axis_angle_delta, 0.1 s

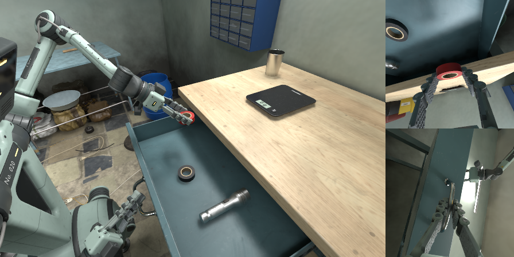R 378 -138 53, 84 38 38, -42 1 91, 10. L 618 34 168, 72 -13 -68, 17 98 0, 59. Camera 410 -497 562, 32 71 -63, 90 -44 -4

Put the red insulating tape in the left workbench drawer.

right position: 0.0 0.1 0.1; rotation: 0.75 -0.11 0.66 0.7; gripper: 0.1
left position: 0.7 -1.2 -4.9; rotation: -0.23 0.17 0.96 1.4; gripper: 5.0
